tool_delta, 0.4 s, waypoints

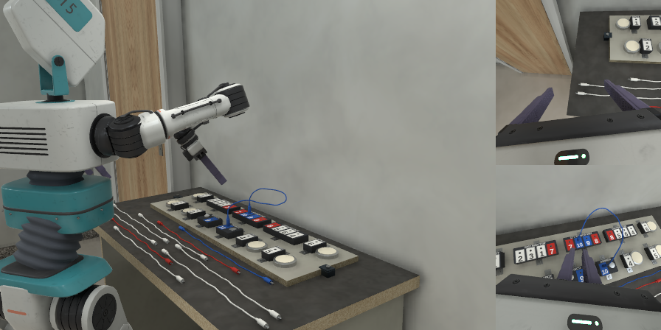R -102 384 1572, 58 81 10, 20 -2 -98, 19. L -611 410 1820, 39 82 42, 73 0 -68, 128. Base. Camera 554, -1 21 98, 100 3 0

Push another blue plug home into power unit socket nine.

R500500501 L500500500 B500500486
